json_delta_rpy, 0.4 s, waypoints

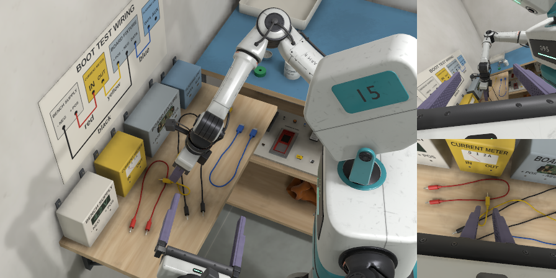R 512 -201 71, 37 -13 -92, -32 -95 0, 29. L 378 145 402, -5 -100 -7, -95 7 -32, 128. Camera 279 835 1427, 9 -65 -75, -99 -12 -1

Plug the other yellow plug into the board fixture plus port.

{"right": {"position": {"x": 13.0, "y": -134.7, "z": 62.2}, "rotation": {"roll": -3.9, "pitch": -7.6, "yaw": -16.6}}, "left": {"position": {"x": 0.1, "y": -0.1, "z": 0.0}, "rotation": {"roll": 0.0, "pitch": 0.0, "yaw": 0.1}}}
